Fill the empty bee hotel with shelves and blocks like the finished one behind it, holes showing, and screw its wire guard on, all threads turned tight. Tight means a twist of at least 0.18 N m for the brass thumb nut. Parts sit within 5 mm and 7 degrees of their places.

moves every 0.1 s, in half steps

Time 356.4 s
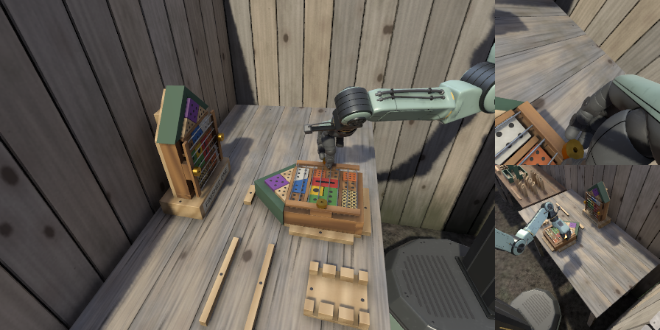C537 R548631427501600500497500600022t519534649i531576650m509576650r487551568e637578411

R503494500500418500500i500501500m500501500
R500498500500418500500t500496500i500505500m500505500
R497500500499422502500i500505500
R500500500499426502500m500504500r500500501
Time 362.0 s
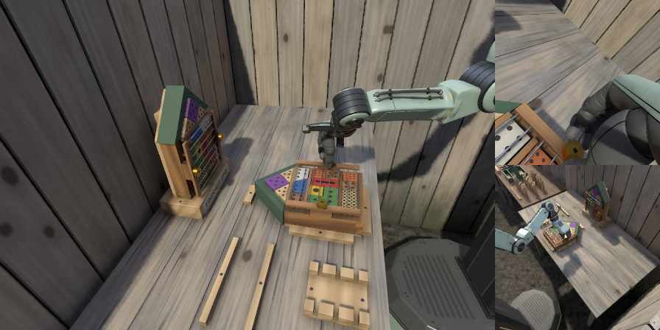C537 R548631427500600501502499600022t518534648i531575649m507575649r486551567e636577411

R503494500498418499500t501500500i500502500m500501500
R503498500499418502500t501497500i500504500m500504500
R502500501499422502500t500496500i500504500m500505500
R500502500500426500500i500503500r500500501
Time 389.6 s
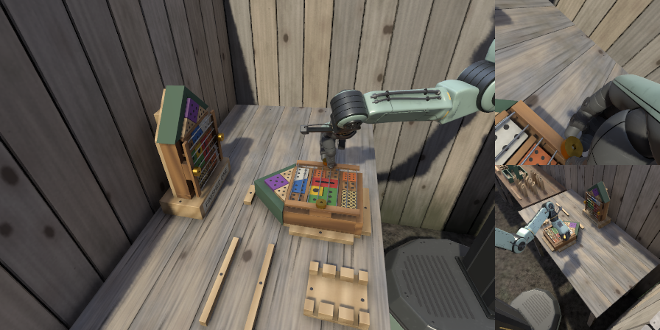C537 R549632426500600500515500599016t515539647i532575650m508572649r486552567e633576411

Rt507508498i499495498m500498499
Rt499500500i499500500m500501500
Rt500499500i500501500
Rt501499500m500501500
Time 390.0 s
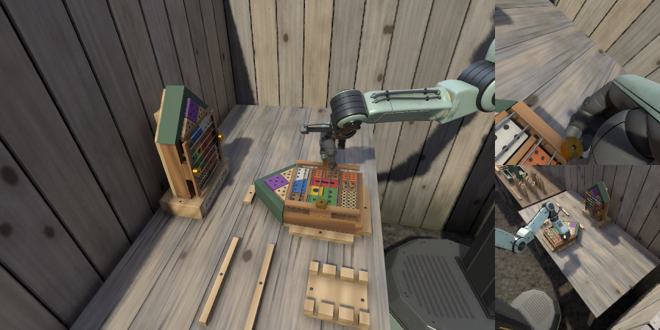C537 R549632427500600500515500599018t513538647i532577650m508573649r486552567e633576411

Rt502499500i500501500m500501500
Rt502499500i500502500m500502500
Rt502495500i500506500m500507500r500499501
Rt505492501i499506500m500510501r500498505
Rt505492501m500508501r500497508
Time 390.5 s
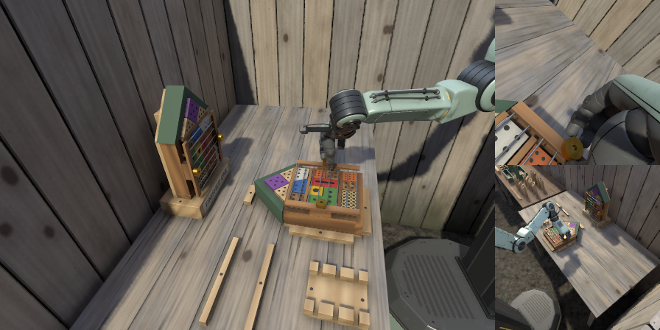C537 R548632427500600500515500599029t515532648i532582650m508579649r486551569e632575411

Rt504497501i499501500r500497508
Rr500499506
Rr500500504
Rr500500503
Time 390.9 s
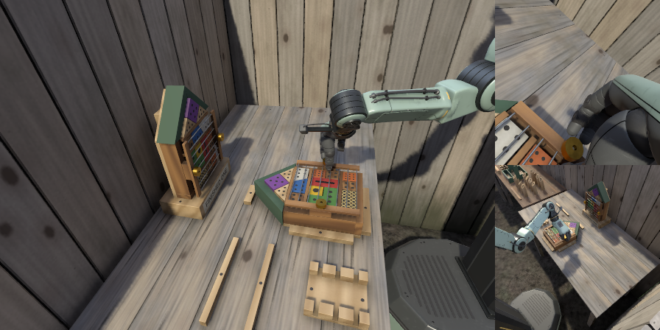C537 R548632427500600500515500599035t519529649i531583650m508583650r486548577e632575411

hold
hold
R497492500500466500500t500501500i500499500
R496486502499430502500m500499500
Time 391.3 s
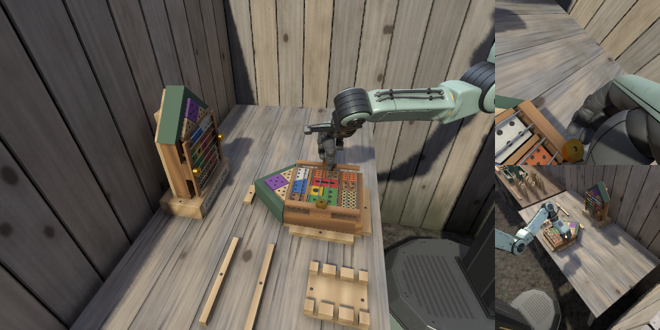C537 R548631426501600500498501600034t519530649i531583650m508583650r486548579e635577411

R502488501499418502500
R502494501500418503500
R500498500500420503500
R500500500502424501500
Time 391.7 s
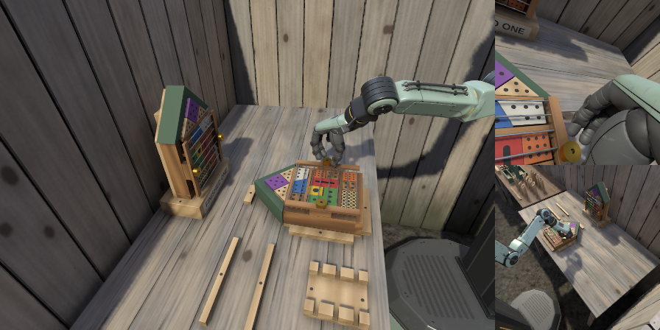C537 R548630427501600500441501580033t519530649i531582650m508582650r486548579e652582415

R500500500502428501500
R500500500499432502500
R502500501499436502500t500501500i500498500
R502504501499440502500t500504500i500494500m500496500
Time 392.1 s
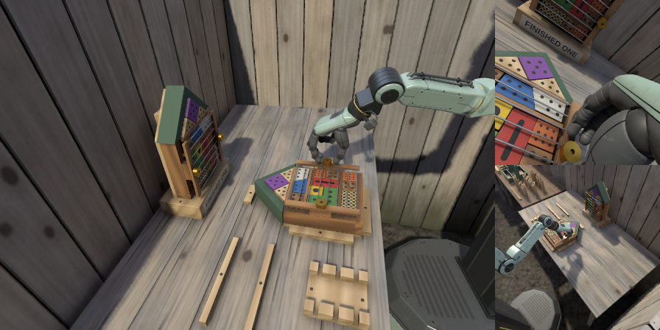C537 R548630427501600500412501547033t519530649i531582650m508582650r486548579e661584418

R500512500499444502500t500508500m500493500
R499510502499458502500t500505500i500494500m500490500
R499504502499480502500t500504500i500494500m500496500
Rt500501500i500498500
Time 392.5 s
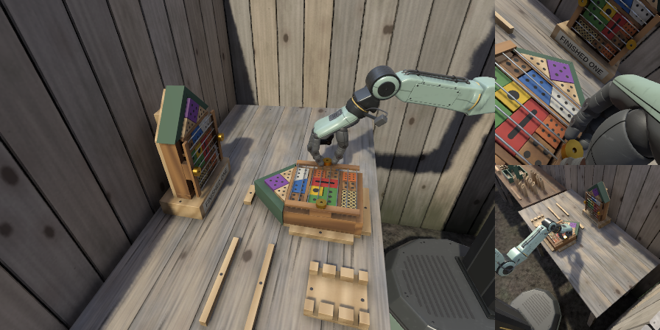C537 R548631427500600500402500518021t520535649i531574651m508575650r486548579e663584419

Rt500508498i500497499m500499499r500500499
Rt501515496i499495498m500495498r500500496
R501502498500514500500
R501504498500536500500t501515496i499493498m500493498r500500496
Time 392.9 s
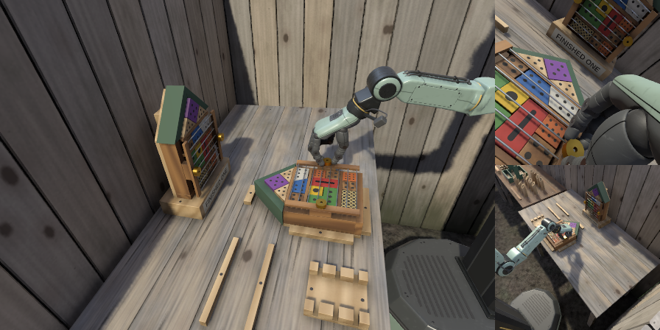C537 R548632427500600500402500522018t519537649i531574650m508574649r486548576e664584419

R500504500500548500500t502518495i499492497m500492497r500500497
R500502500500550500500t504519494i498491497m500491496r500500497
R500502500501550498500r500501497
R500502503501550498500t508519495m499490496r500501497
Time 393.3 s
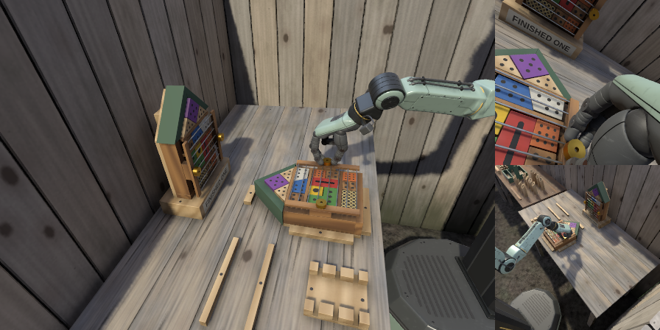C537 R548632426500600500419500559017t513538648i531573650m509575650r486549572e661584417

R502502504500550500500t510518495r500501497
R502502501500550500500t512519495r500501497
R500502500501548498500
R498502499501548498500
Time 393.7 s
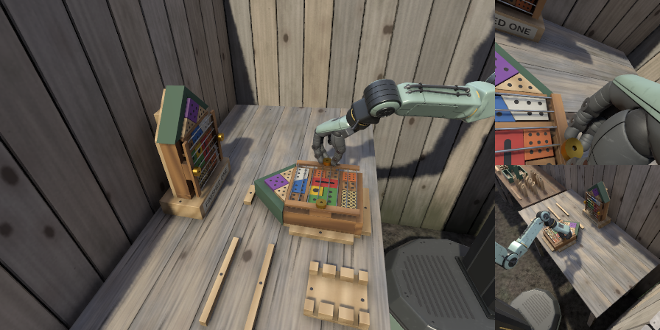C537 R548632427499600500446500584016t513538648i531574650m508572649r486550569e655583416

R498502499500550500500t514519495i498490497m500493498r500502498
R498502499498550499500
R500502500500548497500
R502502501500548497500
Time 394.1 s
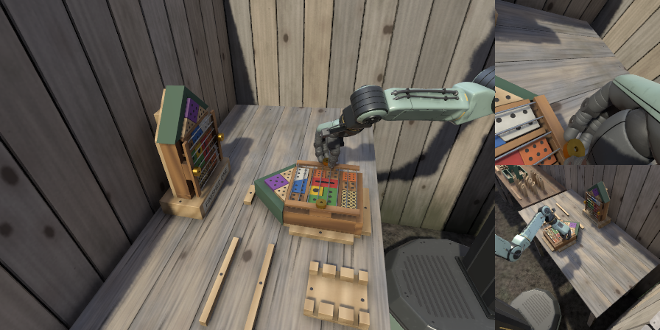C537 R548632426499600500475500597017t516538648i532572650m508575650r486552567e645580413

R503502502500550497500t512519494m499490495
R500500500500550500500
R497500500500540500500
R494500501498520499500t513519494i497488496m500496498
